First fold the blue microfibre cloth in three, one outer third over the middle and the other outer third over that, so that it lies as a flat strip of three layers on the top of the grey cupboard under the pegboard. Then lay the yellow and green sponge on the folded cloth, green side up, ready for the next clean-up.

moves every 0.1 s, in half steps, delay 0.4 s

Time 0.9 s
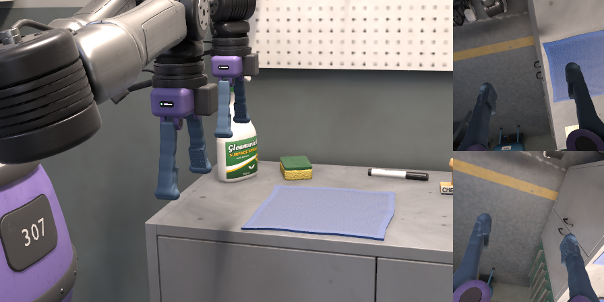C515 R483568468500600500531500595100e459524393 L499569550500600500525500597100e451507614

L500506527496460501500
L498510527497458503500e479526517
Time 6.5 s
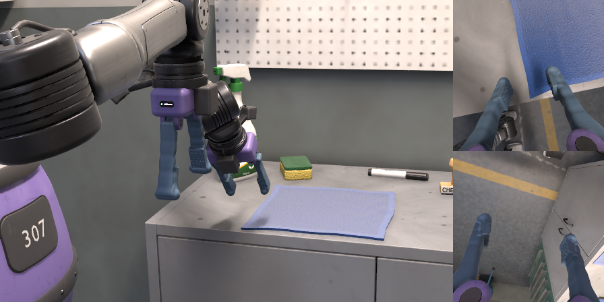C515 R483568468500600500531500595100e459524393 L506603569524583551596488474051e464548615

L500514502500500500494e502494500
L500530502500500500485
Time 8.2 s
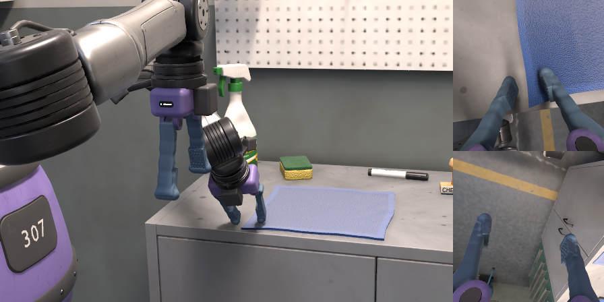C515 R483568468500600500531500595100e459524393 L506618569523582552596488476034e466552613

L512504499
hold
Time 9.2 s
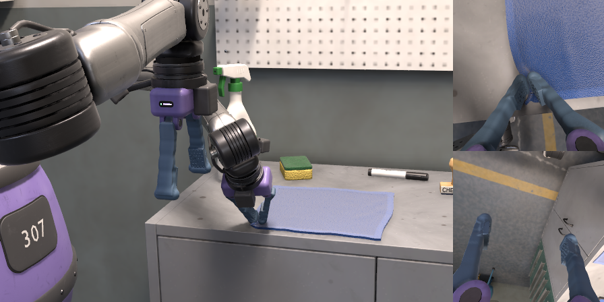C515 R483568469500600500531500595100e459524393 L511618570514582555598498478000e471554609

L546480522515482521500e549456456
L553482516511486514500e543472455
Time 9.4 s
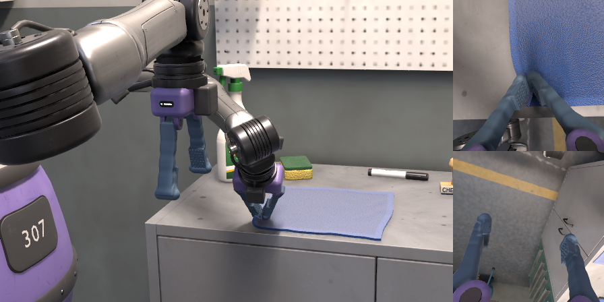C515 R483568469500600500531500595100e459524393 L513615571499580560598513484000e476554605

L561486506508490506500e539486454
L560494486500500498500e537482454
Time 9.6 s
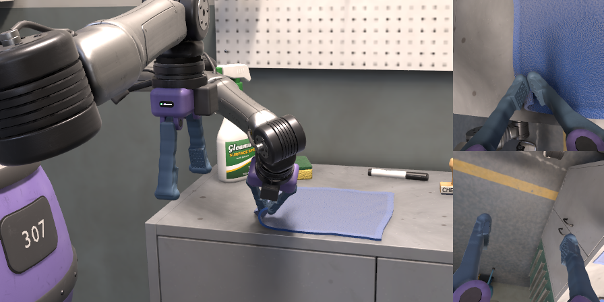C515 R483568469500600500531500595100e458524393 L517613573486575564597524493000e482549601

L556498466492512494500e530472460
L546498450488524491500e522472470
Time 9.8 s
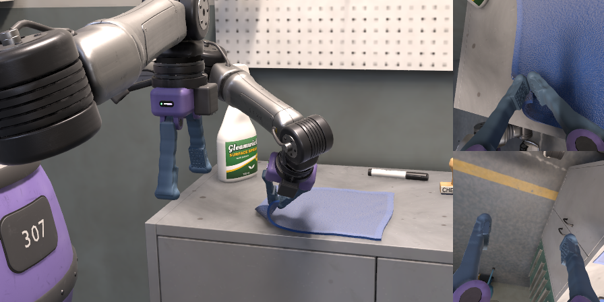C515 R483568468500600500531500595100e459524393 L522611576476570567595532500000e487546595

L534504443483532490500e509480486
L520512444481534490500
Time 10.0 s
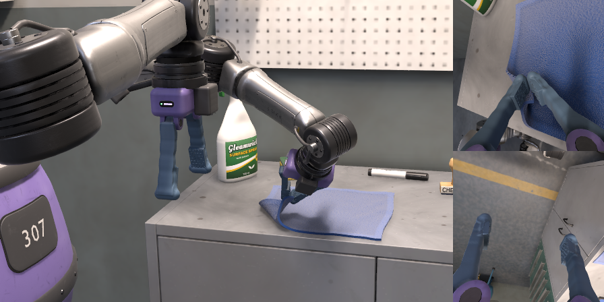C515 R483568469500600500531500595100e458524393 L529609576473569567594533504000e491544590

L511516450483530490500
L505520470489518490500
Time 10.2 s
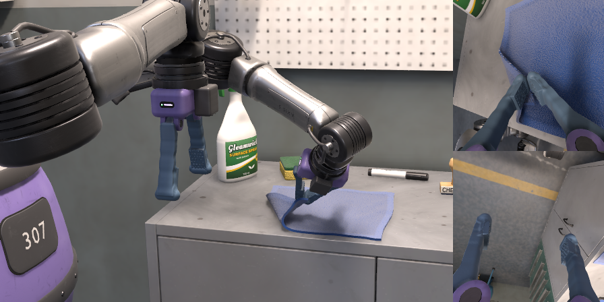C515 R483568468500600500531500595100e459524393 L535609571479572566595531497000e493541587

L501522487494508493500
hold
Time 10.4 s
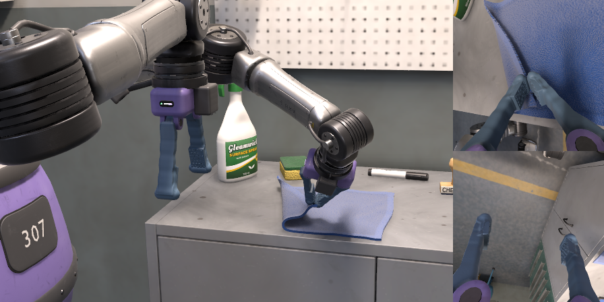C515 R483568468500600500531500595100e459524393 L538610565490577563595527483000e494540586

L500504500
hold
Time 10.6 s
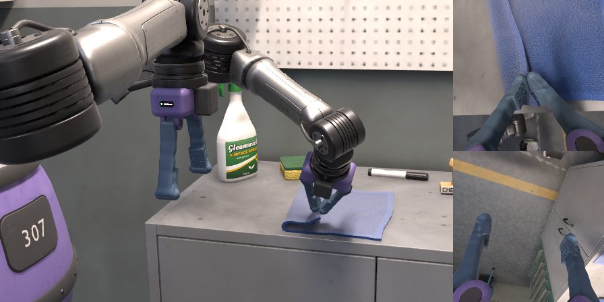C515 R483568468500600500531500595100e459524393 L539612560499580560593522472000e493540587

hold
hold
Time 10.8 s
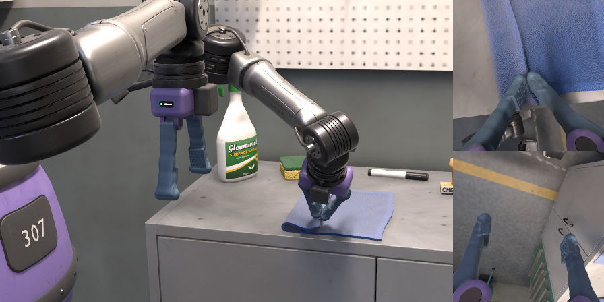C515 R483568468500600500531500595100e459524393 L539614559502581558593520470000e493541587

hold
hold
hold
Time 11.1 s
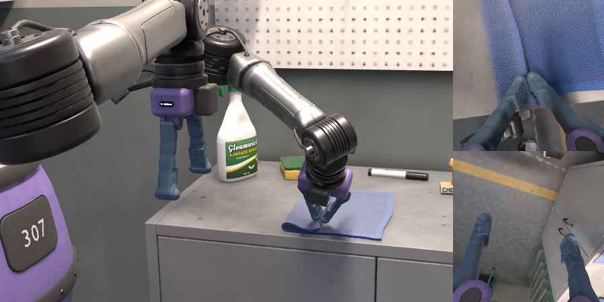C515 R483568468500600500531500595100e459524393 L539614559502581558593520470000e493541587

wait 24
L509500496
L520500489
L524500488
L520500489
L511500493
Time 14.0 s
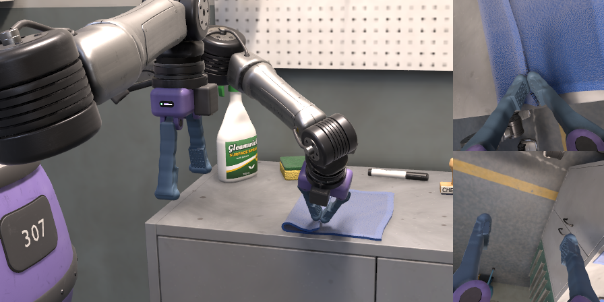C515 R483568469500600500531500595100e459524393 L539614559502581558593520470000e494541586

hold
hold
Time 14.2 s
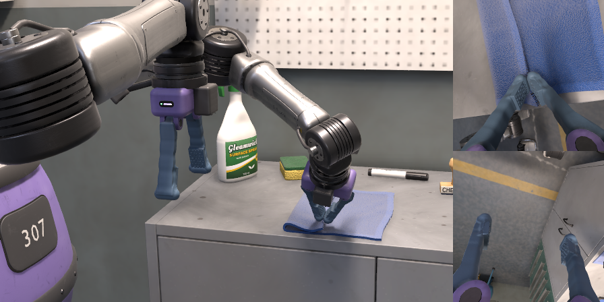C515 R483568468500600500531500595100e459524393 L542614557502581558593520470000e495541584

hold
hold
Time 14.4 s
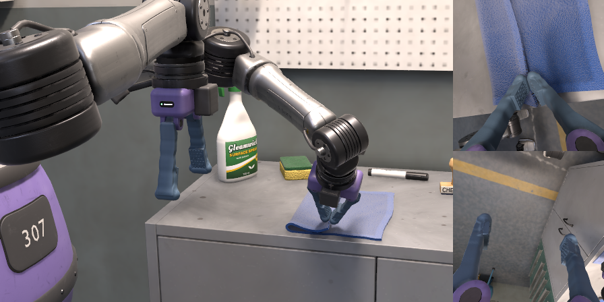C515 R483568469500600500531500595100e459524393 L544614556502581558593520470000e496541583

hold
L502500500500500498516
hold
L500500500
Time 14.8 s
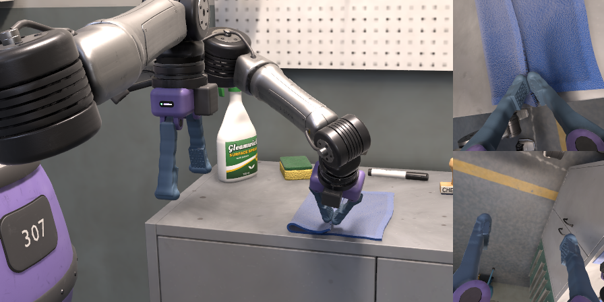C515 R483568468500600500531500595100e459524393 L544614556502581558593520470000e496542583

hold
L500498500
L504492499
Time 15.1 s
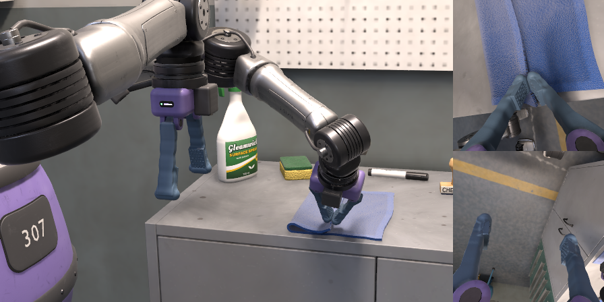C515 R483568468500600500531500595100e459524393 L544614556502581558594519470001e496541583

L512484497500502500505
L531476493
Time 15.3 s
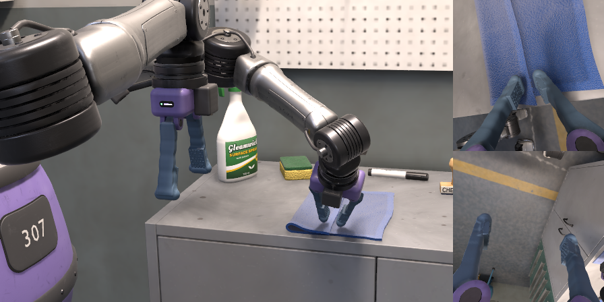C515 R483568468500600500531500595100e459524393 L544614556502581558594519470016e496541583

L553472488499504496510
L574480481496508493500
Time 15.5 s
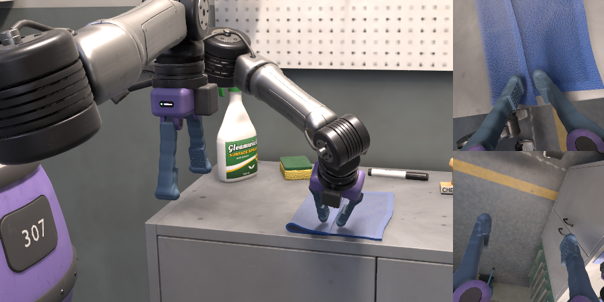C515 R483568468500600500531500595100e459524393 L544614556502581558594519470016e496541583

L582490481496510493503
L568496484499508494500
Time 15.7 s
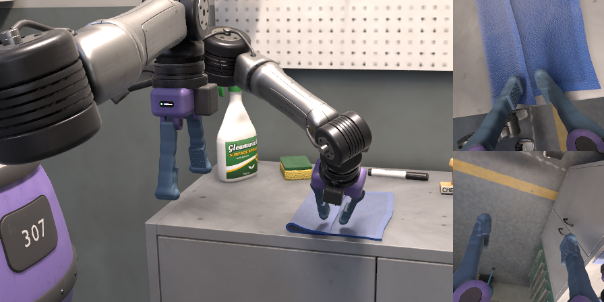C515 R483568469500600500531500595100e459524393 L546612556503581558593519469021e496540581

L545498489499506494500
L521500495
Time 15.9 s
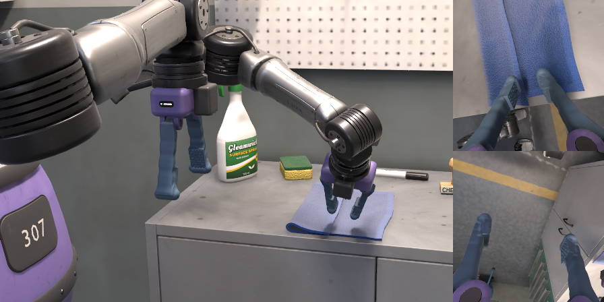C515 R483568468500600500531500595100e459524393 L553609554505582557593517467031e498540577

hold
hold
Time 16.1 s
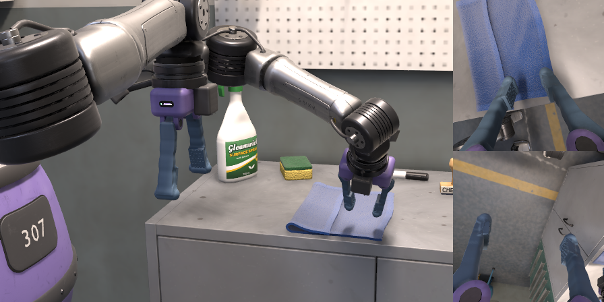C515 R483568469500600500531500595100e459524393 L562608552509582556592514464034e500540572

hold
L500514500
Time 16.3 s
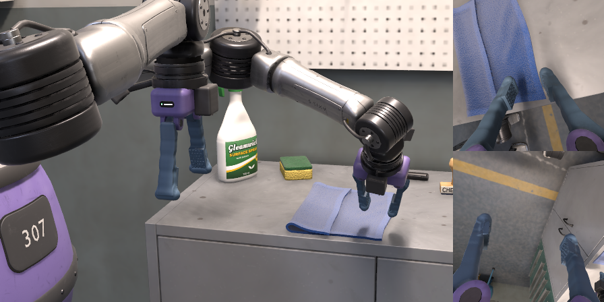C515 R483568468500600500531500595100e459524393 L566608551511582556592513462034e501541571

L498530499
L496540499e504510491
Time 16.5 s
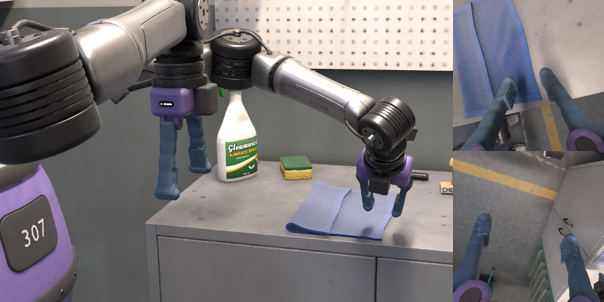C515 R483568468500600500531500595100e459524393 L566608551512582555592512462034e501541571

L498542499
L498530499
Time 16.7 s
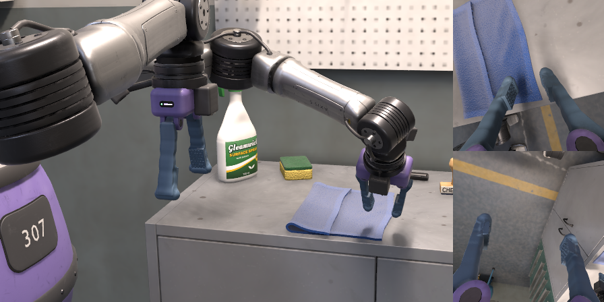C515 R483568468500600500531500595100e459524393 L566609551512582555592512462034e501541571

L498520500500500500489
L495510503
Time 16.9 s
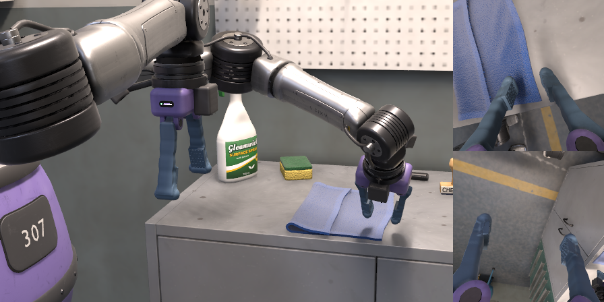C515 R483568468500600500531500595100e459524393 L565614551512582556592513462034e501543570

L491508504500500500478
L487510507
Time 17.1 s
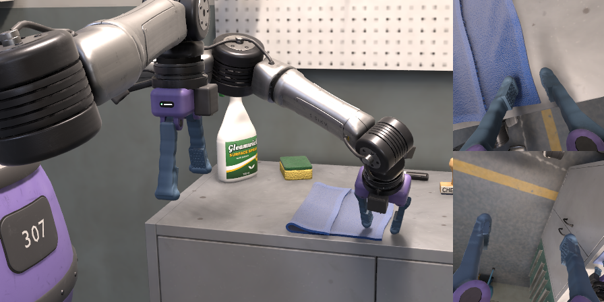C515 R483568468500600500531500595100e459524393 L565617551512582556592512462034e501544569

L484508510500500502479
L484506510
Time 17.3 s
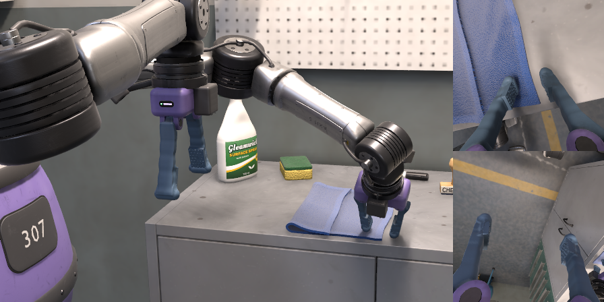C515 R483568468500600500531500595100e459524393 L565618551512582556592512462034e501544569

L489504507
L493504506
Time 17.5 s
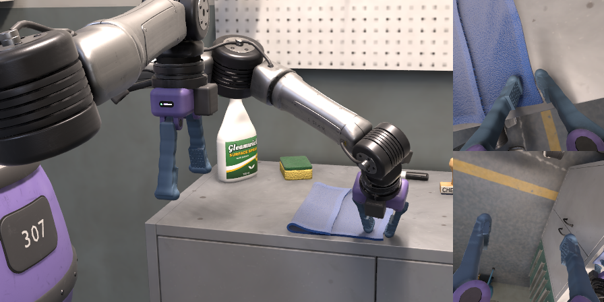C515 R483568468500600500531500595100e459524393 L564618551512582556592512462012e501544570

L497504503500500500500
L497500505498502492500
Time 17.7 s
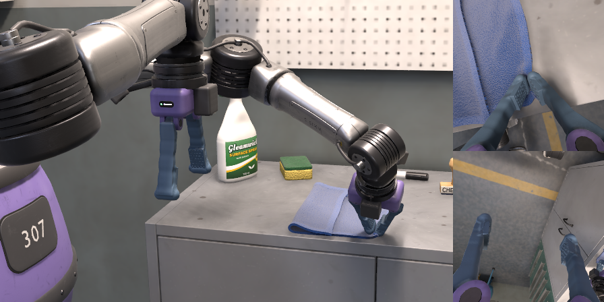C515 R483568468500600500531500595100e459524393 L562619552512582556592512462001e500544572

L498494509494504483500
L497486515492508473500
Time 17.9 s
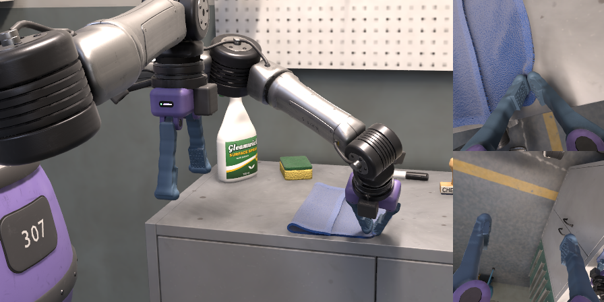C515 R483568468500600500531500595100e459524393 L561619553512582556592512462000e500544573

L497478521492512465500
L492476529493516463500
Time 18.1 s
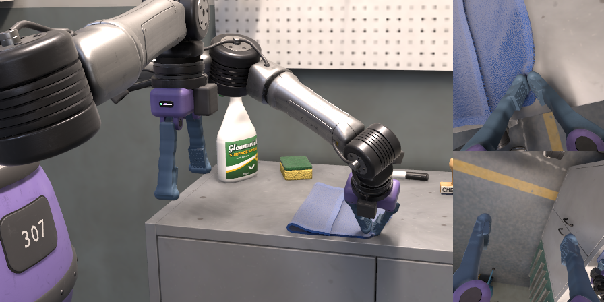C515 R483568468500600500531500595100e459524393 L561618553514582555592510462000e499544574

L487478534494518464500
L482478539497520468500
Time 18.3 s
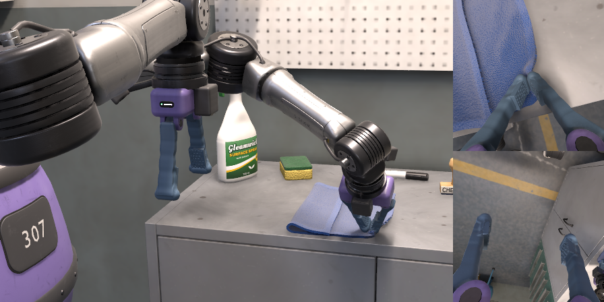C515 R483568468500600500531500595100e459524393 L561617554524582552591499459000e497542580

L477480542498518474500
L467482543500514484500
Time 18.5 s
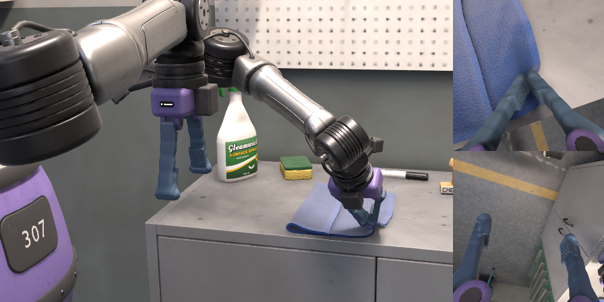C515 R483568468500600500531500595100e459524393 L560614557539579548587485454000e492541589

L456482541504512491500
L448484533503506495500
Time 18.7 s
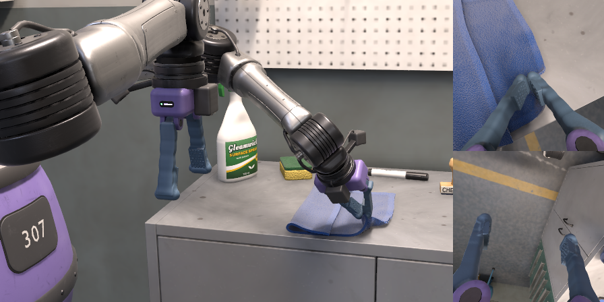C515 R483568468500600500531500595100e459524393 L558612562552574543581474447000e485541598

L440488524498498499500
L436492509494488501500
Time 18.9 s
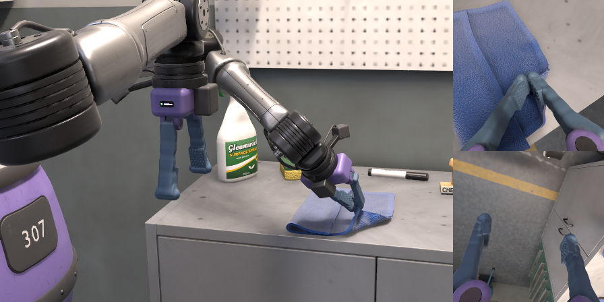C515 R483568469500600500531500595100e459524393 L554610566559570540576468443000e478541605

L435496493493482504500
L438502480489476507500
